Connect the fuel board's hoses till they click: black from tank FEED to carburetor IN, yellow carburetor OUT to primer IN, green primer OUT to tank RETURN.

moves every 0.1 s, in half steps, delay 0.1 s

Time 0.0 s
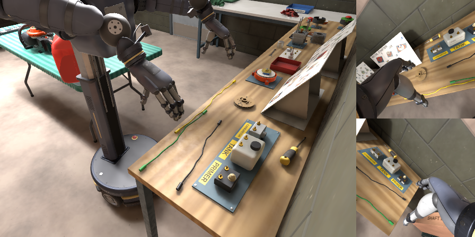C540 R488592370500600500590500456096t515488623i521606624m504606625r487607622l472604602e390518373 L540595468500600500410500544096t515512623i521394624m504394625r487393622l472396602e529571556

hold
Lm500502500
Li498500500m500519499r500511501l500502501
Li496500500m500544485r500542494l502524507
Li495500500m501555462r502564467l506554496
Lm502541456r503551448l507561468
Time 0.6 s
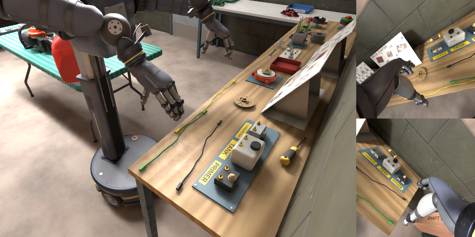C540 R488592370500600500590500456096t515488623i521606624m504606625r487607622l472604602e390518373 L540595468500600500410500544081t515512623i517394624m504438610r488437614l474423609e529571556

Li498500500m502518469l504538454
Lm501504487l502511463
Lm501501493l500500484
Lm500500495r500500495l501500494
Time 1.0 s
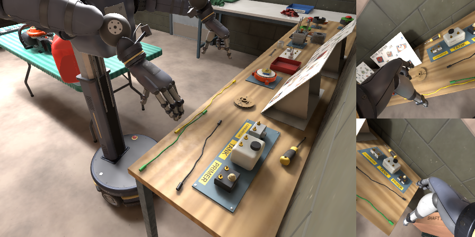C540 R488592370500600500590500456096t515488623i521606624m504606625r487607622l472604602e390518373 L540595468500600500410500544072t515512623i516395624m506456578r490460571l479461562e529571556

Ll500500498 B501500496
Lr500499497 B504500485
B508500469
R499502496 L499500496 B512500455
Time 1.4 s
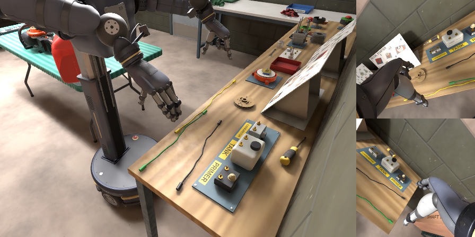C540 R484591367500600500588500452096t515488623i521606624m504606625r487607622l472604602e386518373 L540595463500600500412500548072t515512623i515394624m506456574r490460567l479461560e533571550

B515499443
R497502495 L500500494 B518499434
B519499428
B520499427
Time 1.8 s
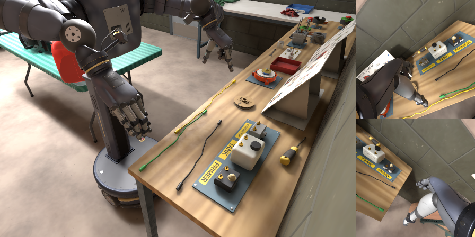C540 R463592351500600500578500437096t515488623i521606624m504606625r487607622l472604602e367519376 L536595434500600500423500563072t515512623i515394624m506456574r490460567l479461560e545571522

B520499427
B519499431
B516499438
B514499448
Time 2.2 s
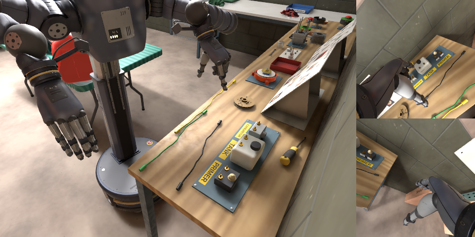C540 R437592339500600500563500422096t515488623i521606624m504606625r487607622l472604602e349519383 L525595405500600500437500578072t515512623i515394624m506456574r490460567l479461560e553571489

B510499462
B506500477
R503498503 L503500505 B502500491
R505498503
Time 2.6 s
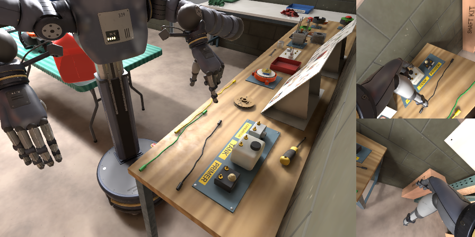C540 R426592335500600500557500418096t515488623i521606624m504606625r487607622l472604602e342519387 L520595395500600500444500583072t515512623i515394624m506456574r490460567l479461560e554571476

L503500505
hold
hold
L499502498t500499500i500501500
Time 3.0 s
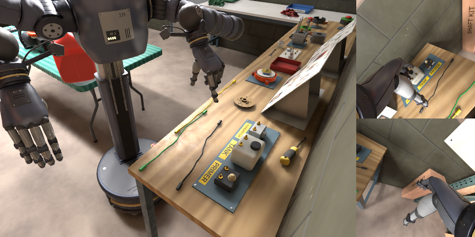C540 R427592336500600500557500418096t515488623i521606624m504606625r487607622l472604602e342519387 L520595396500600500444500583072t515512623i515394624m506456574r490460567l479461560e554571477

L495514486497496503500t500491502i500509502
L489530472492490506500t500488501i500512501
L483546454489486510500t500486499i500515496
L478554441486482513500t500489495i500512492
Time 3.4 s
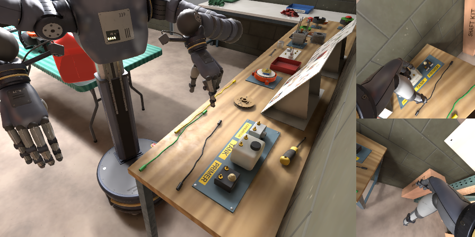C540 R427592336500600500557500418096t515488623i521606624m504606625r487607622l472604602e342519387 L518600390496600495438501579053t515500624i516408625m506456574r490460567l479461560e551575474

L472562433482480514500t500489489i501514483
L470566430480478513500t501488484i501511486
L472570431481478512500t501489487i501510491
L474572433481478510500t501487492i501510498e457546468
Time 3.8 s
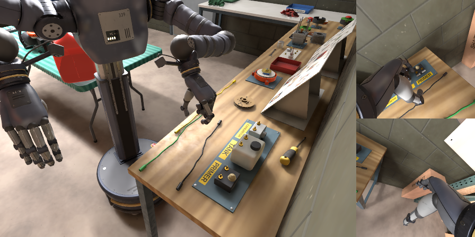C540 R427592336500600500557500418096t515488623i521606624m504606625r487607622l472604602e342519387 L512614375488598482427504568030t517485609i517424608m506456574r490459567l479461560e543586467

L475578438481480510500t500490497i500505500e457544475
L478582443482480508500t500496499i500505500e454548478
L480588447482482506500i500503500e451550481
L481590454484484506500t500501500e451548483
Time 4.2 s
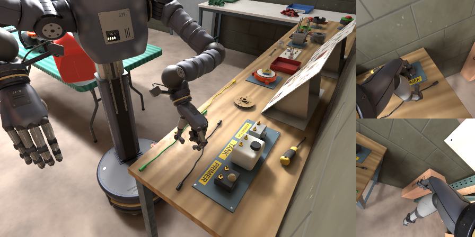C540 R427592336500600500557500418096t515488623i521606624m504606625r487607622l472604602e342519387 L506632361485593468418507556018t517477606i517432608m506456574r490459567l479461560e534596461

L485588463486486505500t500498500e454542488
L489584472489490503500t501496500
L493568480491494502500t501496499i501505498m500500499r500500499l500500499
L495552488496496501500t500498500i500501500m500501500l501500500
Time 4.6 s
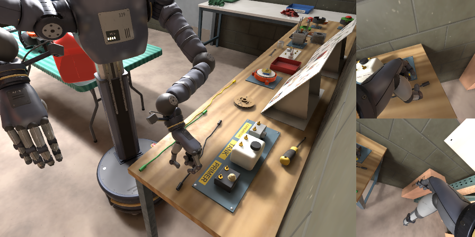C540 R427592336500600500557500418096t515488623i521606624m504606625r487607622l472604602e342518387 L504649354485590459413508549014t517474606i517434607m506456574r490459566l479461560e524604459

L499528496498496500500t500496499i501504499m500500499r500500499l500500499
Lt500500501i500498501m500500501l501500500
hold
Li499497501l500500501
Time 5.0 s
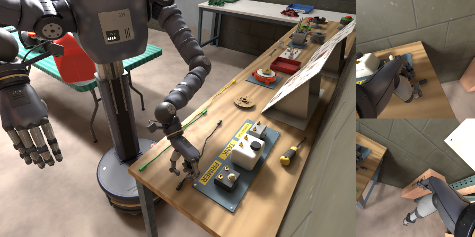C540 R427592336500600500557500418096t515488623i521606624m504606625r487607622l472604602e342519387 L503652354486590458413509548012t517472606i518434608m506457574r490460566l479461559e522605459

Lt500501500
hold
L500510500502500499500t500495500i500505500
L502530499505502495500i501505500
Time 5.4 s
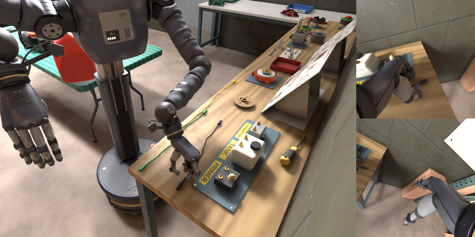C540 R427592336500600500557500418096t515488623i521606624m504606625r487607622l472604602e342519387 L504654354487590459413509548010t517471607i517435608m506456574r490460566l479461560e522605459

L502540499507502496500i501505500
L500534500i501505500
L500522500i500505500e495502497
L501512502t500499500i500505500e500498498
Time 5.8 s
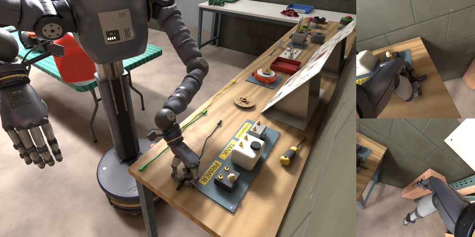C540 R427592336500600500557500418096t515488623i521606624m504606625r487607622l472604602e342519387 L504660353488592462413509549004t517468606i518440608m506456574r490460566l479461560e520607458

Lt500497500i500505500
L500504500t500497500i501506500
L500506500t500497500i501506499
Lt500497500
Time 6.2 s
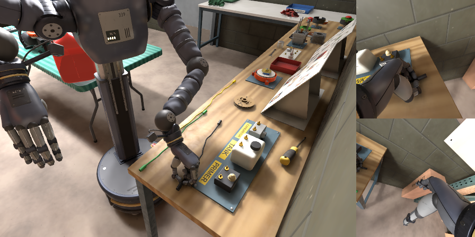C540 R427592336500600500557500418096t515488623i521606624m504606625r487607622l472604602e342518387 L504660354488592462413509549000t518464606i519446609m506457574r490460566l479461560e520606458

L502506500t499501500i500502499
L502508499t500498499i501504497m500500499r500500499l500500498
Lt500496498i501507496m500500497r500500497l501500497
L502506500t500494498
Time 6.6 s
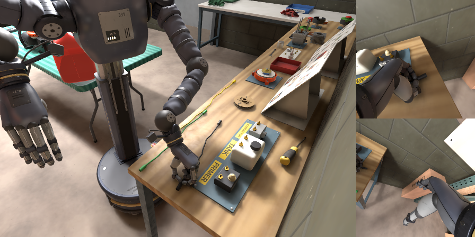C540 R427592336500600500557500418096t515488623i521606624m504606625r487607622l472604602e342518387 L504661354488592462413509549000t518464605i519448608m506457573r490460564l479461558e519606458

L502500500m500500497r500500497l501499497
L502492500i501506497m500500497r500500497
L502476500m500500497l500500498
L500458500t500496499i501505497m500500497r500500497l500500498
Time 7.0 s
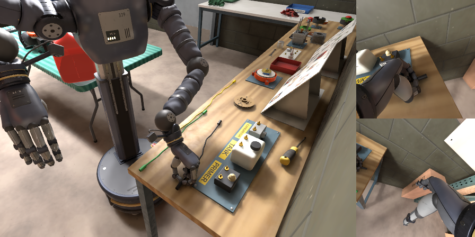C540 R427592336500600500557500418096t515488623i521606624m504606625r487607622l472604602e342519387 L504659354488592462413509549000t518463605i519448608m506456569r490460561l479460555e520606458

L500448500t500498500i501504498m500500497l500500498
L500446500m500500497r499499498l500499498
L500458500l500499499
L500480500t500497499m500499500l500499500
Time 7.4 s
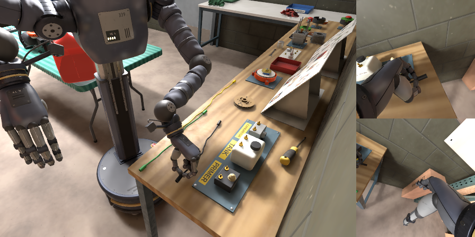C540 R427592336500600500557500418096t515488623i521606624m504606625r487607622l472604602e342518387 L504649354488592462413509549000t518464606i519448609m506456566r490459558l479460553e523603458

Lr500499501e505492497
L500500500m500500501
hold
hold
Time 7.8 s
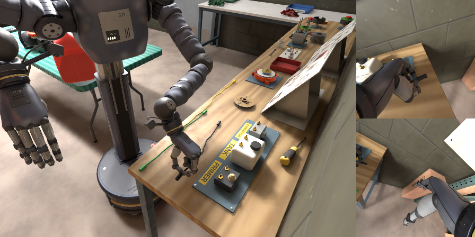C540 R427592336500600500557500418096t515488623i521606624m504606625r487607622l472604602e342518387 L504648354488592462413509549000t518464606i519448609m506456567r490458559l478459553e524602457

hold
L507476504504504493500t500495498i501506496r500500499
L518450511508508485500m500499498r500499498l500500499
L527438515512510478500l500500498
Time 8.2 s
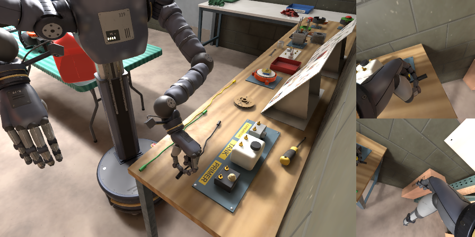C540 R427592336500600500557500418096t515488623i521606624m504606625r487607622l472604602e342518387 L506643355492593465415512551000t518464606i519449609m507456566r490458559l478459553e526600457

L530442518515512475500t500494498m500500497r500499498l500499498
L534446519516514471500i501506496m500500498e532456496
L536454522516514469500r500500499
L538462522519516468500
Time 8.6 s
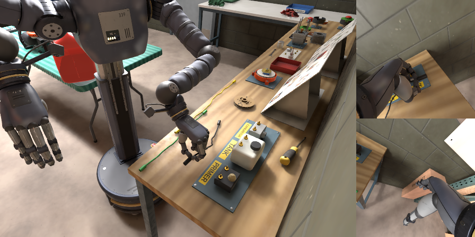C540 R427592336500600500557500418096t515488623i521606624m504606625r487607622l472604602e342519387 L515631360511597476426524562000t518463606i519448609m507455563r490457557l478458551e532592457

L538468522518516470500
L538472522516514469500
L538478522516514469500
L538482522518516470500
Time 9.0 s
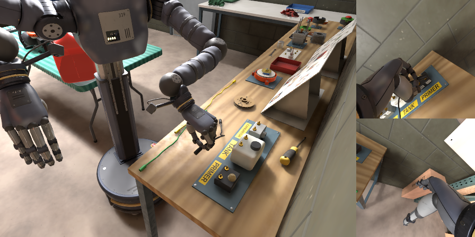C540 R427592336500600500557500418096t515488623i521606624m504606625r487607622l472604602e342519387 L523626364529595485438530572000t518463606i519448609m507455563r490457557l478458551e537585458

L538484522518516470500e522468510
L538488522516514469500r500499499e522466510
L538490522516514469500e521474514
L537492524518514470500
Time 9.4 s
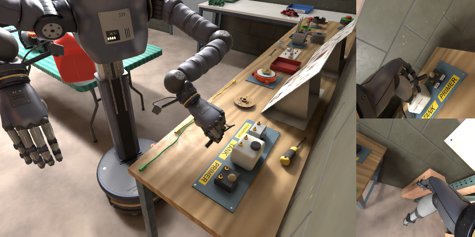C540 R427592336500600500557500418096t515488623i521606624m504606625r487607622l472604602e342519387 L531623369549587492454533582000t518463606i519448609m507455563r490457556l478458551e542579461

L537494524518516470500
L538496522516516469500
L538498522516516469500
L537500524518514470500
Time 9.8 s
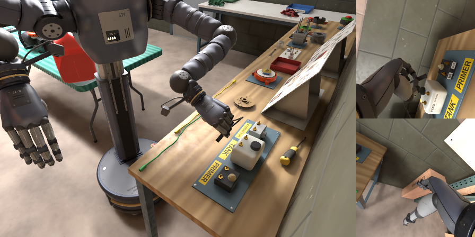C540 R427592336500600500557500418096t515488623i521606624m504606625r487607622l472604602e342519387 L540621374567574496472531591000t518463606i519448609m507455563r490456556l478458551e546576464

L537500524518514470500e516480517
L538502522516516469500e516478517
L538506522516516469500
L537508524516514469500
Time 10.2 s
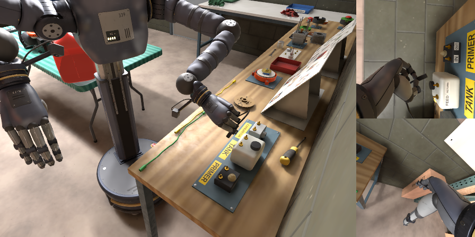C540 R427592336500600500557500418096t515488623i521606624m504606625r487607622l472604602e342519387 L549621379582558496489523597000t518463606i519448609m507455563r490456556l478458551e549572468

L537508524516514469500
L536510522518516470500
L536512522518516470500
L534514521516514471500
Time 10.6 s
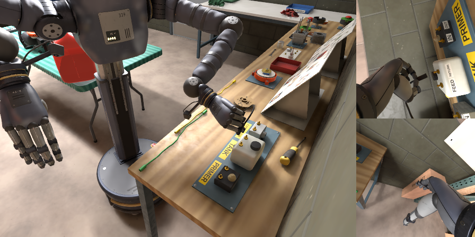C540 R427592336500600500557500418096t515488623i521606624m504606625r487607622l472604602e342519387 L557623384592538492504512599000t518463606i519448609m507455563r490456556l478458551e552570473

L530514520513512472500e509492515
L523512516511510480500e506492510
L516510510508508485500e504494507
L509506504e501498502
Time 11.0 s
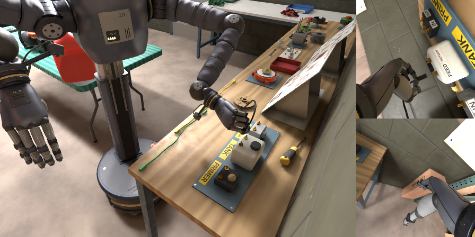C540 R427592336500600500557500418096t515488623i521606624m504606625r487607622l472604602e342518387 L562625387596524487513502599000t518463606i519448609m507455563r490456556l478458551e554569476

hold
L500498500
hold
hold
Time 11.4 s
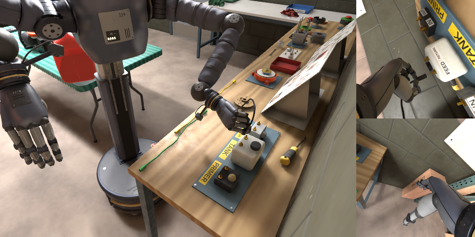C540 R427592336500600500557500418096t515488623i521606624m504606625r487607622l472604602e342519387 L563625387596523487513502599000t518463606i519448609m507455563r490456556l478458551e554569476

hold
hold
hold
hold
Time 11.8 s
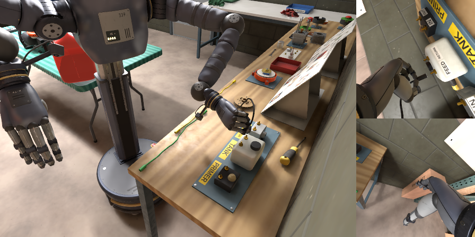C540 R427592336500600500557500418096t515488623i521606624m504606625r487607622l472604602e342519387 L563625387596523487513502599000t518463606i519448609m507455563r490456556l478458551e554569476

hold
L500508502496502493500
L499514504488502489500
L499516504t500494497i501507495
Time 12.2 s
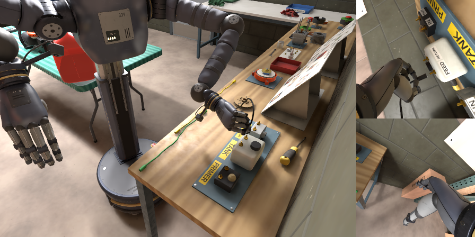C540 R427592336500600500557500418096t515488623i521606624m504606625r487607622l472604602e342519387 L563626387597519485514505599000t518463606i519448609m507455563r490456556l478458551e553571475

L500514502497500497500t500495497i501506496
L500510500
L500510500
hold
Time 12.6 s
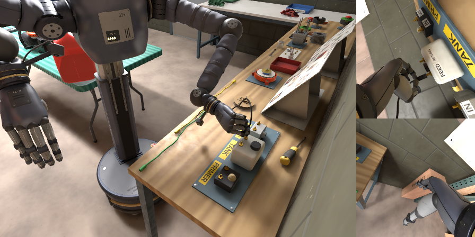C540 R427592336500600500557500418096t515488623i521606624m504606625r487607622l472604602e342519387 L563628387597517485514507599000t518463606i519449608m507455563r490456556l478458551e553573475

Lt501493497i502507495
Lt501492496i502509494
Lt501491495i501510493
Lt500490495i499511493
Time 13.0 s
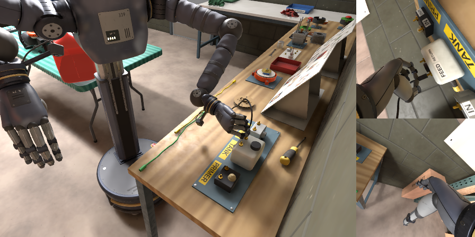C540 R427592336500600500557500418096t515488623i521606624m504606625r487607622l472604602e342519387 L563628387597517485514507599000t518463606i520449608m507455563r490456556l478458551e552574475

Lt501489494i502512492
Lt501488494
hold
hold
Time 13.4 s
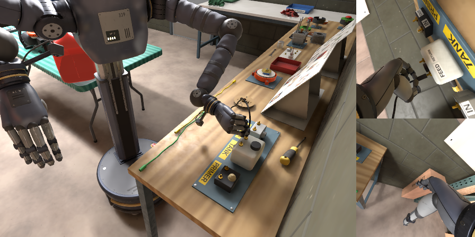C540 R427592336500600500557500418096t515488623i521606624m504606625r487607622l472604602e342519387 L563628387597517485514507599000t518463606i519449609m507455563r490456556l478458551e552574475

Li503512491
hold
hold
hold
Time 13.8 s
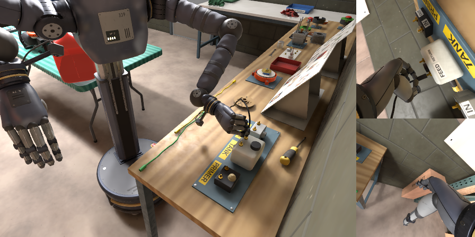C540 R427592336500600500557500418096t515488623i521606624m504606625r487607622l472604602e342519387 L563628387597517485514507599000t518463606i519449609m507455563r490456556l478458551e552574475

hold
hold
L502508500
L502514500
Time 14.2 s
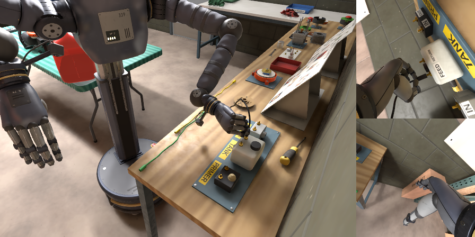C540 R427592336500600500557500418096t515488623i521606624m504606625r487607622l472604602e342519387 L563628387597517485514507599000t518463606i519449609m507455563r490456556l478458551e552574475

L501520502
L501526504
L501530504
L499538504
